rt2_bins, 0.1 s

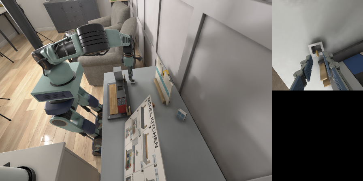R 440 125 79, -1 0 -100, -17 -99 0, 31. Base. Camera 429 -610 698, 4 68 -73, 99 -12 -5

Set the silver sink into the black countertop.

0 128 128 120 128 128 128 198 128 128 128
